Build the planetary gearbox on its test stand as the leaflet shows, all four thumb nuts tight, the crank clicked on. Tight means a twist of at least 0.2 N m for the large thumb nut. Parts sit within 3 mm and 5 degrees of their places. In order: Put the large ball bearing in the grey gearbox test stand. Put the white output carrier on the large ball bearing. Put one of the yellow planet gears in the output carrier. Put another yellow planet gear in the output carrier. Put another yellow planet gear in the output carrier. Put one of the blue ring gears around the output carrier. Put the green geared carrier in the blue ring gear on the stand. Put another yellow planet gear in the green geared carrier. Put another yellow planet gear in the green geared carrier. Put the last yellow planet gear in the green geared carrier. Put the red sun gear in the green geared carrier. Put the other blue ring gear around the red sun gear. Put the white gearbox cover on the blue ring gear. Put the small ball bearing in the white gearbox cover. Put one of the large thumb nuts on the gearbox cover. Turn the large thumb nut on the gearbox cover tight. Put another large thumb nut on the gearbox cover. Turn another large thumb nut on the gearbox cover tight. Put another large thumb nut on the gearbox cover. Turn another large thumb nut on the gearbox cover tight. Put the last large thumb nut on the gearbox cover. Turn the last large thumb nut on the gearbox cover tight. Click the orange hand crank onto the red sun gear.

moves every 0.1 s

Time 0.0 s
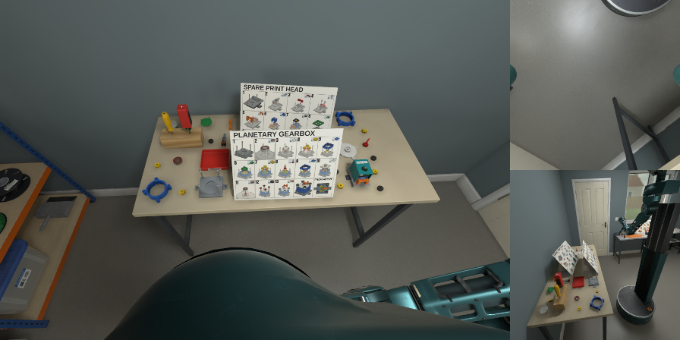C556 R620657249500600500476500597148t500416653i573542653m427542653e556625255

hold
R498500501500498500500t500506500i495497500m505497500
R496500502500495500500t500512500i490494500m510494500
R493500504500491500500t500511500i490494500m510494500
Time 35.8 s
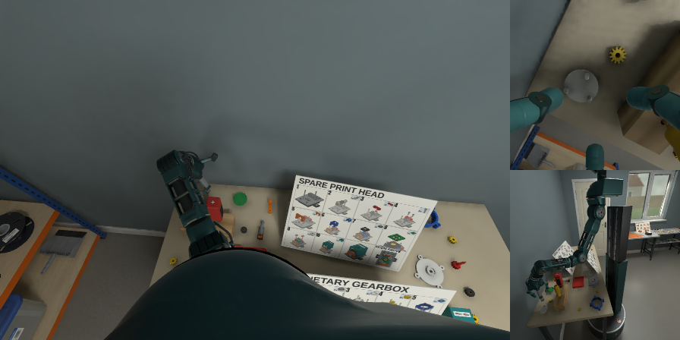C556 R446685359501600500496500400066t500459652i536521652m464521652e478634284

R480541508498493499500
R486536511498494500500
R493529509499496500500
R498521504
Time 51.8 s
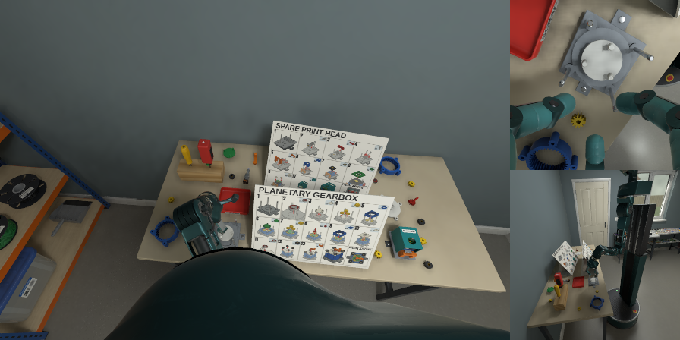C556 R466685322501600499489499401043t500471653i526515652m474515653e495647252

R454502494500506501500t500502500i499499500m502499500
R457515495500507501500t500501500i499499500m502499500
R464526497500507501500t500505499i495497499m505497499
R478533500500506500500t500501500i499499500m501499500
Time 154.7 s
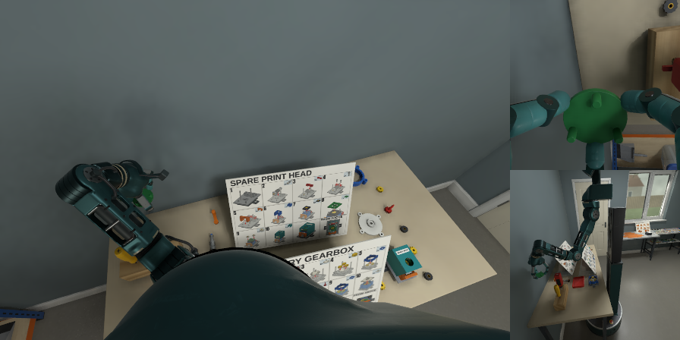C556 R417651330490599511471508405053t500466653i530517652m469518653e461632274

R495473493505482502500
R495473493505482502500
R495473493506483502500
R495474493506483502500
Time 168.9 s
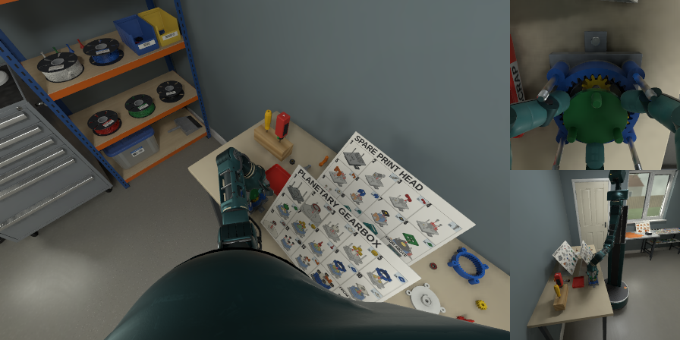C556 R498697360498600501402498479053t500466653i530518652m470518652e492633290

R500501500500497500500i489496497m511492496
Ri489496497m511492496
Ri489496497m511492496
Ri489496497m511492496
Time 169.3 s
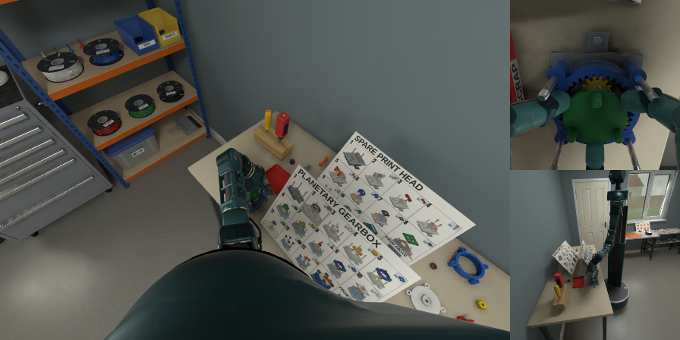C556 R498698360498600501403498476053t500466652i530518652m470518652e492634290

Ri489496497m511492496
Ri489496497m511492496
Ri489496497m511492496
Ri489497497m511492496
Rt500505499i494498499m506495499
Rt500501500i499500500m501500500
Rt500499500i501500500m499500500
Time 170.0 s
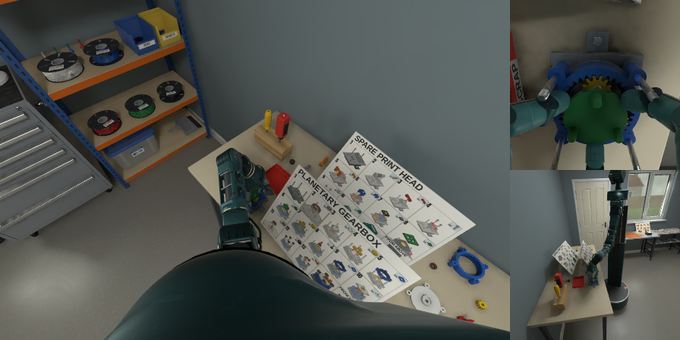C556 R498698360498600501403499476054t500465653i531518652m469518653e492634290

Rt500498500i501501500m499501500
Rt500498500i502501500m499501500
Rt500497500i502501500m498501500
Rt500494500i505503500m496502500
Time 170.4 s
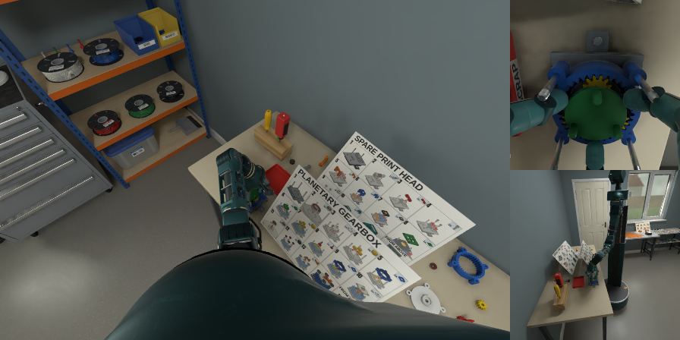C556 R498698360498600501403499476059t500463653i533519653m467519653e492634290

Rt500494500i504502500m497502500
Rt500495500
Rt500498500i501500500
R500496499t500501500
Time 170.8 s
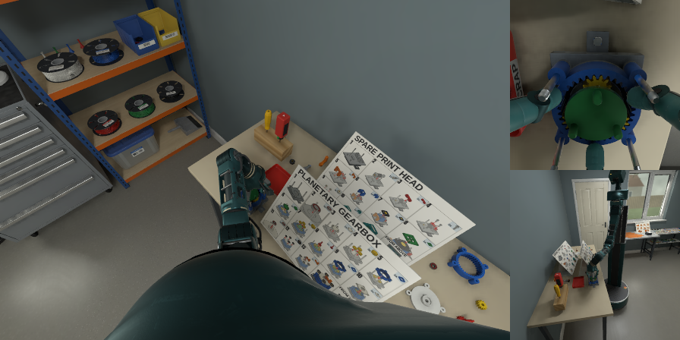C556 R498698360498600501403498476067t500457653i536521652m464521653e492634290

R500488499
R500478500
R500468500
R500469500
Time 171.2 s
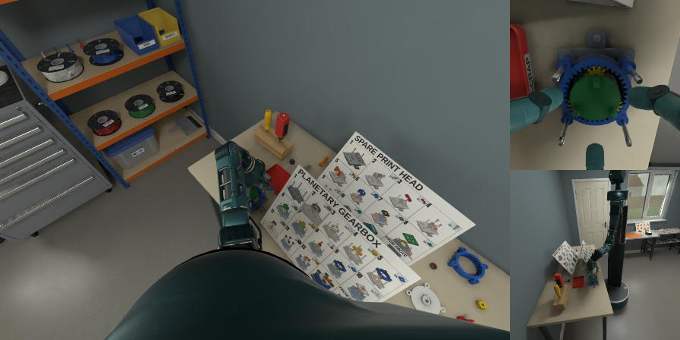C556 R498687359498600501403499476066t500459653i536521652m464521653e492634289

R500483500
hold
hold
R503494502t500498500i501501500m498501500
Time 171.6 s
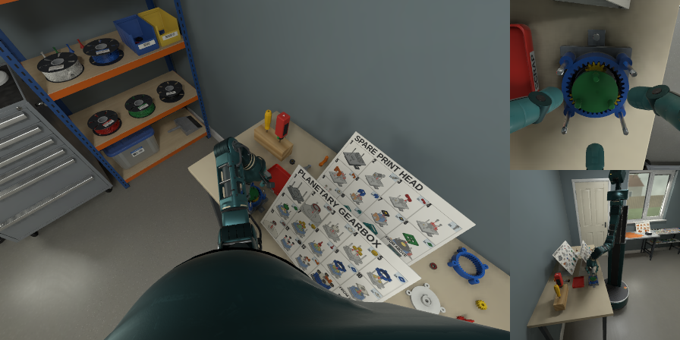C556 R498685359498600501403498476066t500459653i536521652m464521653e492634290

R507486504501501499500t500492500i506504500m493504500
R512477506502502498500t500487500i511506500m489507500
R516471507502502497500t500484500i515508500m485508500
R521463509503502496500t500488500
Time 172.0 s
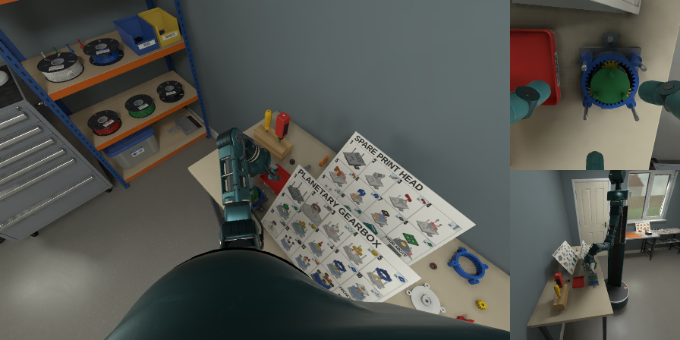C556 R503676362501600503402501478089t500446653i546526653m454526653e493632292

R525456510504503496500
R527453509504503495500
R528453508504503495500
R530456501504504495500
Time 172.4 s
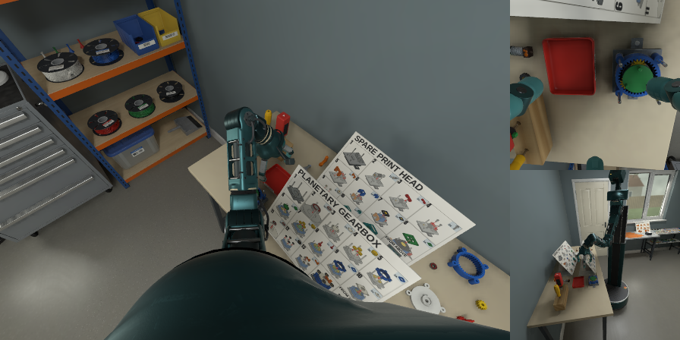C556 R514657366507599509402509482103t500440653i552530653m448530653e496629297

R532458494504505495500
R533460486504506495500
R534464479505508495500
R532476467504509496500
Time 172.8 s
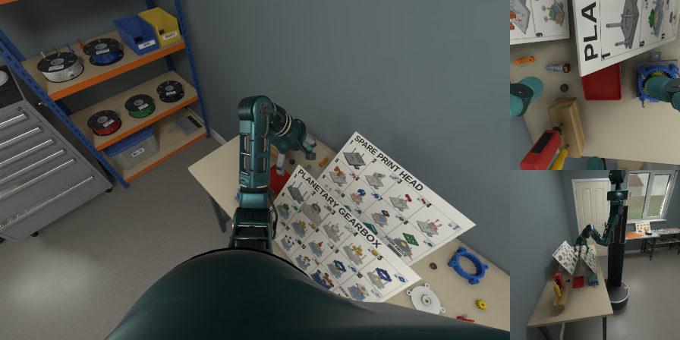C556 R530639359516597516402517494104t500440653i552530653m448530653e501628299

R530489458503510497500
R527497453502510497500
R526500451502510497500
R524503450502510497500
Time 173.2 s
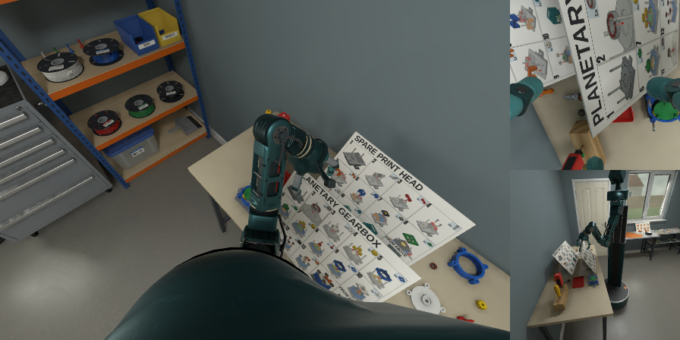C556 R542637340522596517403521509104t500440653i552530653m448530653e505634290

R523505449502510497500
R521507449501510497500
R520508449501510498500
R520511450500511499500
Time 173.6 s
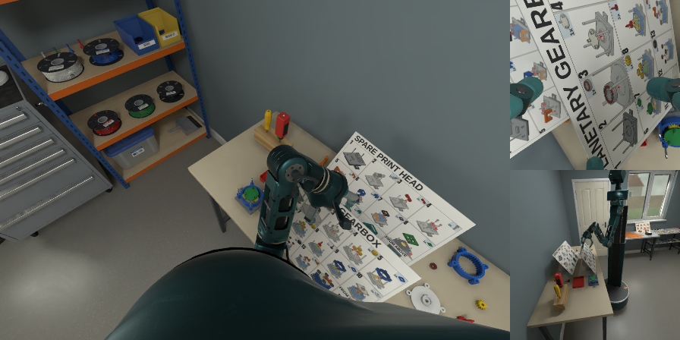C556 R551640318527595517406523523104t500440653i552530653m448530653e507641275

R520514451500513500500
R520516451499514502500
R519518451499514503500
R518519451499516504500
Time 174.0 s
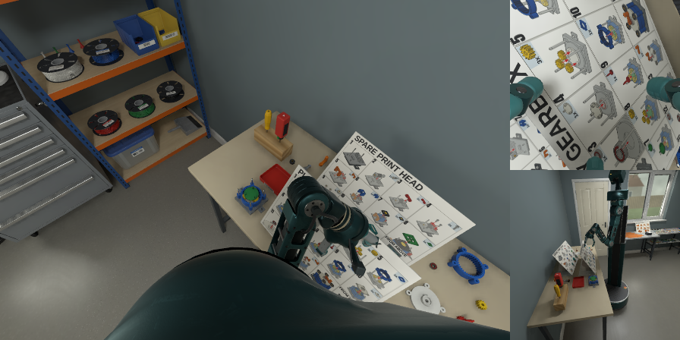C556 R559647297527596511411520542104t500440653i552530653m448530653e508645262

R517519452499517505500
R515519453499517505500
R513519454499517505500
R511519456498518505500
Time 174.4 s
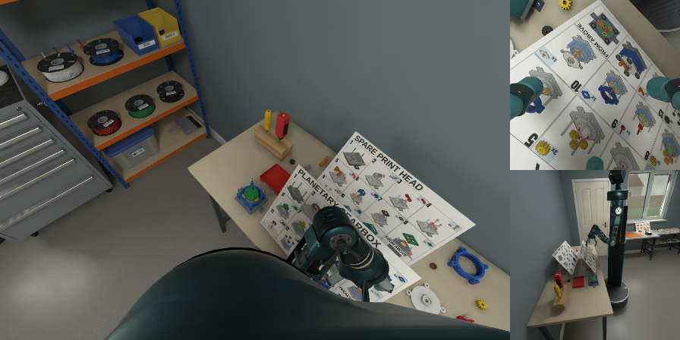C556 R565654280522598505421514560104t500440653i552530653m448530653e507646252

R510519457498518506500
R509518459499518505500
R508518460499518504500
R507519462499518505500
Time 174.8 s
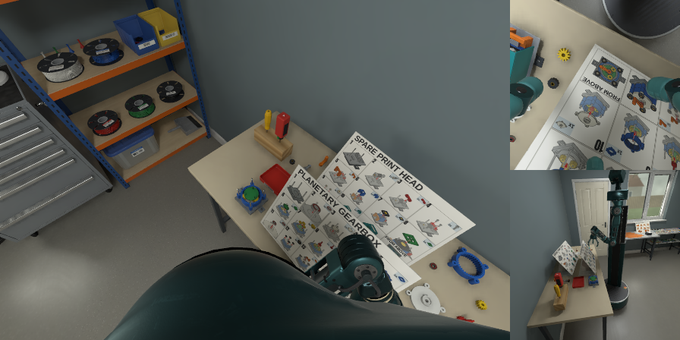C556 R569663260513599499441509580104t500440653i552530653m448530653e505647248

R507520463499518505500
R507520466499518504500
R507522469499518504500
R508526474499518504500
